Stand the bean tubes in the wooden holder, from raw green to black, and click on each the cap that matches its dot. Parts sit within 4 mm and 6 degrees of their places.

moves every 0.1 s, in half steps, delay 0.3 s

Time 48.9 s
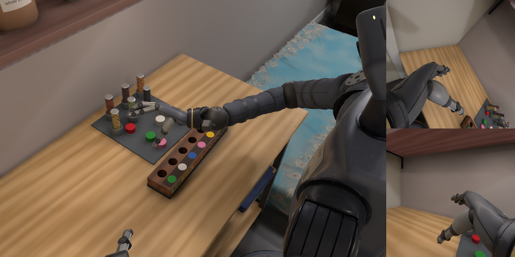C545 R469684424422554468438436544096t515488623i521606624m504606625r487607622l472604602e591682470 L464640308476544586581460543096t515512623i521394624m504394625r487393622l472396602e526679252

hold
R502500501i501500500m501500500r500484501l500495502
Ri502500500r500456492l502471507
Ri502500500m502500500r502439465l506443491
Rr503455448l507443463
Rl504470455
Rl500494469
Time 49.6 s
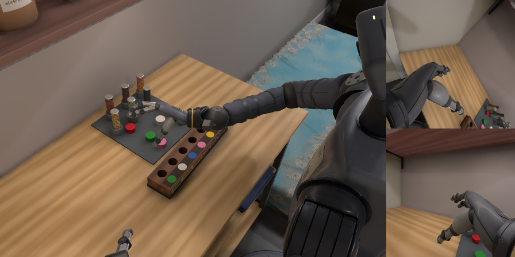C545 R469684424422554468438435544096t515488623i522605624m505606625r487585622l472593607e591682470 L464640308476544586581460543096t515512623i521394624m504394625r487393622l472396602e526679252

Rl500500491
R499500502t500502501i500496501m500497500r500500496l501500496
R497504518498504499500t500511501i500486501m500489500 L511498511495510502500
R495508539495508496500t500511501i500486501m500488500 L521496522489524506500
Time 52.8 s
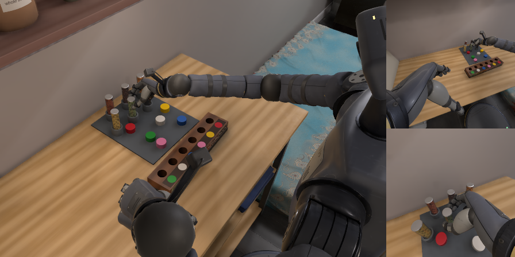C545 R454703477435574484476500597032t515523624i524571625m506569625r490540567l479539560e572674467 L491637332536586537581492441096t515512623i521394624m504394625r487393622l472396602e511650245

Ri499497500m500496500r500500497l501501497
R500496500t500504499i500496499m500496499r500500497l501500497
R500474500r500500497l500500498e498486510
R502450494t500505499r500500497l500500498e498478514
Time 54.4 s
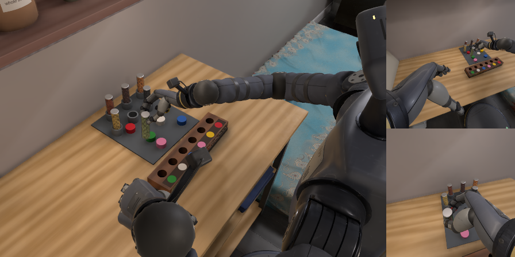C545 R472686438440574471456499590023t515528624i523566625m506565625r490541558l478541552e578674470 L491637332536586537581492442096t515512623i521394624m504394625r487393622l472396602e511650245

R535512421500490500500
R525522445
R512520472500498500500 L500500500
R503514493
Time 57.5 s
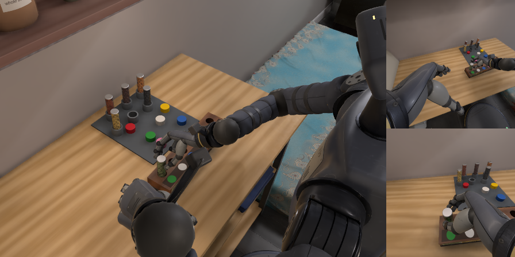C545 R485700409447576462443501582035t515521624i524572625m506571625r490541559l478541553e579685462 L491637332536586537581492442096t515512623i521394624m504394625r487393622l472396602e512650245

R456468568498502504500r500500502e501472524
R448496582498502504500r500500502l500500502e510478524
R444510587498502504500e511484520
R443512589498502506500r500500501l500500502e506486516
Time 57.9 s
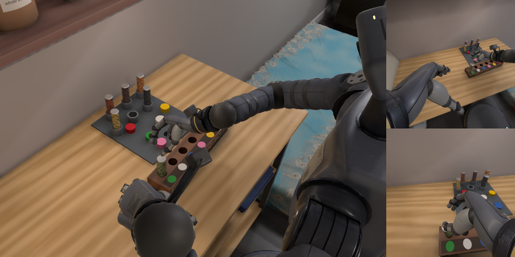C545 R480689415446575462444501583039t515520624i524574625m506574625r490540564l479539557e576679465 L491637331536585537581492442096t515512623i521394624m504394625r487393622l472396602e512650245

R444514587498504506500e504486512
R444516587
R444514587498502504500
R444516587498502506500
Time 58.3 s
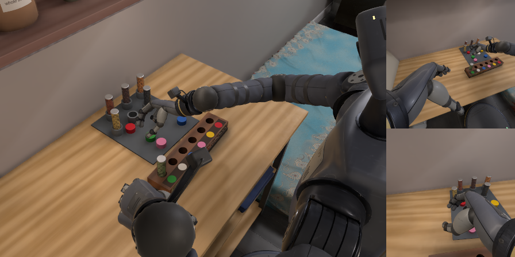C545 R468691434444573462445501583039t515520624i524574625m506574625r490540566l479539559e578675470 L491637332536586537581492442096t515512623i521394624m504394625r487393622l472396602e511650245

R441518584498504506500
R442520577e466482492
R447528549e460484486
R453534519
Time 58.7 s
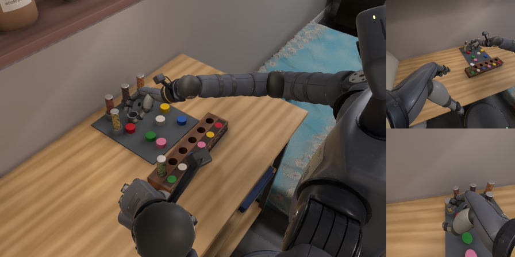C545 R456694453441571462446500584039t515520624i524574625m506574625r490540566l479539560e576672470 L491637332536586537581492442096t515512623i521394624m504394625r487393622l472396602e512650245

R464532498
R476524490
R490514492
R497506497
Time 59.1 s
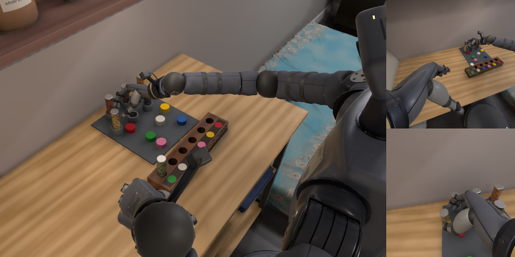C545 R444700462440570462447500585040t515520624i524574625m506574625r490540566l479539560e568670467 L491637332536586537581492442096t515512623i521394624m504394625r487393622l472396602e512650245

hold
hold
R500500500t500504500i500497500m500497500
R500502500t500512500i500489500m500489500
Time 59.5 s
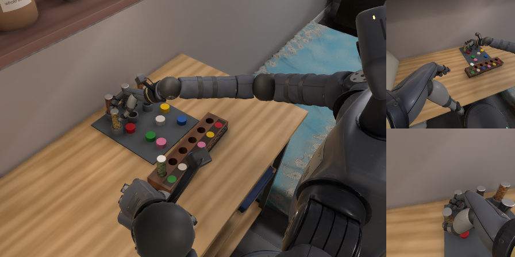C545 R442703461440570462447500585040t515520624i524574625m506574625r490540566l479539560e565671464 L491637332536586537581492442096t515512623i521394624m504394625r487393622l472396602e512650245

Ri500489500m500489500
Rt500504500i500499500m500499500r500500499l500500499
Rt500506498i499499499m500500499r500500497l501500497
hold
Rt500506498i500495499m500496499r500500497l501501497
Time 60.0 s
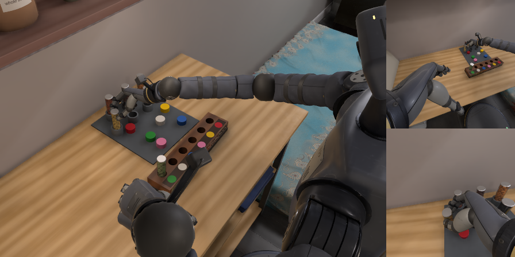C545 R442703461440570462447500585024t515527625i524566625m506566625r490540566l479539560e565671464 L491637332536586537581492442096t515512623i521394624m504394625r487393622l472396602e512650245

R500496500t501505499r500500497
R500478500l500500498
R503458499t501506499r500500497l500500498
R519444486l500501498
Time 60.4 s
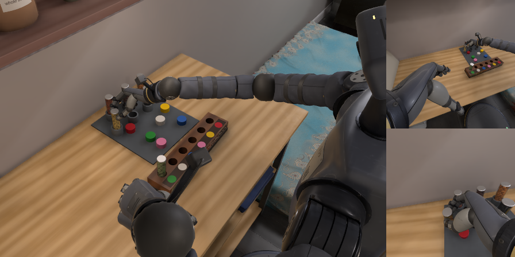C545 R442703461440570462447500585023t515529624i523567625m506567625r490540563l479539556e565671464 L491637332536586537581492442096t515512623i521394624m504394625r487393622l472396602e512650245

R538442471500496500500
R558454455499492502500r500501498l500501499e543498533
R573472446500490500500e553504533
R578486439500486500500e556510528
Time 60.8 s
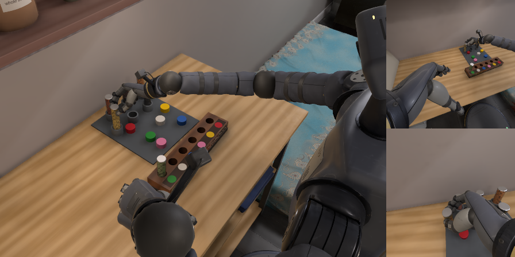C545 R444696460440570462447500585023t515528624i524566625m506566625r490540560l479540554e566669466 L490637332536585537581492442096t515512623i521394624m504394625r487393622l472396602e512650245

R578488437498484499500r500502499l500500499e553510522
R579492436498484499500e552508520
R579492436500484500500e551506519
R581496436500484500500e548506516
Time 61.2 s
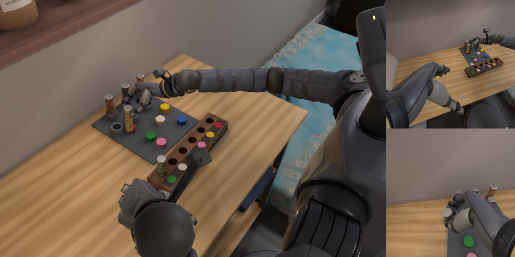C545 R458688449442570459441499581023t515528624i524566625m506566625r490541558l478541553e576670473 L491637332536585537581492442096t515512623i521394624m504394625r487393622l472396602e511650245

R580498438498486499500e547506513
R578502439498486499500e542506509
R573506440500488500500e537508505
R557516452501492498500
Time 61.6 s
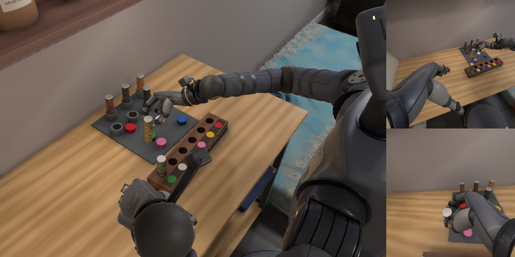C545 R475687435447570452433499574023t515528624i524566625m506566625r490543557l478541552e587672476 L491637332536585537581492442096t515512623i521394624m504394625r487393622l472396602e511650245

R537520468
R518516484
hold
hold
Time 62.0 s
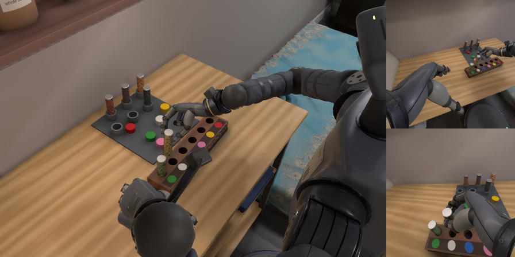C545 R490688423451570449428500569023t515528624i524566625m506566625r490543557l478541552e595674478 L491637332536586537581492442096t515512623i521394624m504394625r487393622l472396602e511650245

hold
R501506503499500497500
R500514504500500494500
R498520504
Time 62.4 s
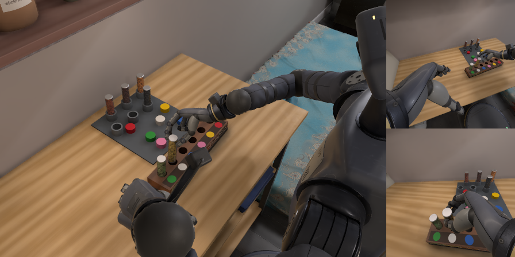C545 R493690421451570448427500569023t515528624i524566625m506566625r490543557l478541552e597675477 L491637332536586537581492442096t515512623i521394624m504394625r487393622l472396602e511650245

R497522501
R501528498
R503532499
R500532500
